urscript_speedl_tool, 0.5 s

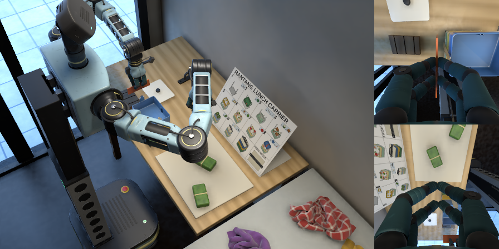R 50 1164 1009, 0 100 0, -84 0 -55, 0, tips 19 -5 130, 19 8 130, -19 10 130, -19 -4 130. L -222 1279 1262, 0 100 1, 53 1 -85, 0, tips 19 6 130, 19 -6 130, -19 -6 131, -19 6 131. Base. Camera 2312, 0 78 63, 100 0 0

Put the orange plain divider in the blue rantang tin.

speedl(in_tool([0.002, 0.000, 0.000, 0.00, 0.00, 0.00]), a=5) # right
rq_move(254) # right
set_thumb([0.000, 0.000, 0.000]) # right
set_index([0.000, 0.000, 0.000]) # right
set_middle([0.000, 0.000, 0.000]) # right
set_ring([0.000, 0.000, 0.000]) # right
speedl(in_tool([-0.003, 0.178, 0.049, 0.01, 0.08, -0.04]), a=5) # left
rq_move(255) # left
set_thumb([0.000, 0.002, 0.002]) # left
set_index([0.000, 0.000, 0.000]) # left
set_middle([0.000, 0.000, 0.000]) # left
set_ring([0.000, 0.000, 0.000]) # left
set_base([0.000, 0.000, 0.000])
